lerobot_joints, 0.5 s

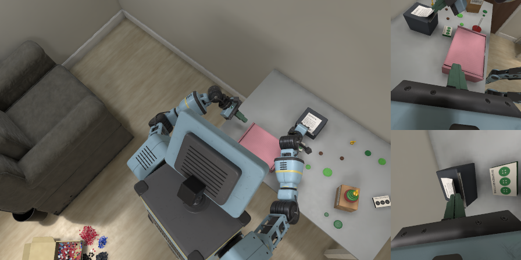R joints 60 -2 -52 60 4 -56 -46, 663 8 109, 73 11 -67, -66 -11 -74, 0. L joints 30 42 -17 98 -92 72 -58, 470 236 145, 22 -75 -62, -96 -28 -1, 0. Torso joints 500. Base. Camera 53 -243 1689, 12 36 -92, 76 -63 -15
{"right_j1.pos": 59.6, "right_j2.pos": -1.7, "right_j3.pos": -52.2, "right_j4.pos": 59.7, "right_j5.pos": 3.7, "right_j6.pos": -56.1, "right_j7.pos": -46.3, "right_grip.pos": 0, "left_j1.pos": 30.4, "left_j2.pos": 41.8, "left_j3.pos": -17.1, "left_j4.pos": 97.7, "left_j5.pos": -92.0, "left_j6.pos": 72.4, "left_j7.pos": -58.0, "left_grip.pos": 0, "t1.pos": 499.9, "forward.pos": 0.0, "left.pos": 0.0, "turn_left.pos": 0.0}

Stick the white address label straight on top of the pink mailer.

{"right_j1.pos": 63.0, "right_j2.pos": -1.2, "right_j3.pos": -50.4, "right_j4.pos": 67.5, "right_j5.pos": 6.5, "right_j6.pos": -65.2, "right_j7.pos": -48.2, "right_grip.pos": 0, "left_j1.pos": 30.4, "left_j2.pos": 41.8, "left_j3.pos": -17.1, "left_j4.pos": 97.7, "left_j5.pos": -92.0, "left_j6.pos": 72.3, "left_j7.pos": -58.0, "left_grip.pos": 0, "t1.pos": 500.2, "forward.pos": -0.1, "left.pos": 0.1, "turn_left.pos": 0.0}
